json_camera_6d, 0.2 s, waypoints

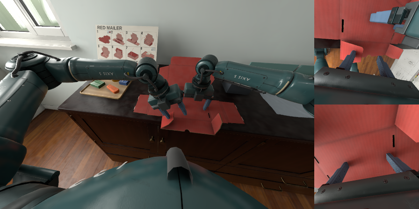R 174 8 518, 0 69 72, 99 10 -9, 110. L 75 37 422, 50 65 57, 85 -27 -45, 62. Base. Head 9 46. Camera 392, 0 -70 -72
{"right": {"position": [0.174, 0.008, 0.518], "rotation": [0.134, -0.714, 0.687, 0.991, 0.096, -0.093], "gripper": 0.110}, "left": {"position": [0.075, 0.037, 0.422], "rotation": [0.140, -0.710, 0.690, 0.854, -0.266, -0.447], "gripper": 0.062}, "base": [0.000, 0.000, 0.000], "head": [0.150, 0.801]}

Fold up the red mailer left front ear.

{"right": {"position": [0.176, 0.016, 0.526], "rotation": [0.143, -0.710, 0.690, 0.990, 0.102, -0.100], "gripper": 0.110}, "left": {"position": [0.082, 0.055, 0.440], "rotation": [0.141, -0.710, 0.690, 0.868, -0.247, -0.431], "gripper": 0.062}, "base": [0.000, 0.000, 0.000], "head": [0.153, 0.800]}
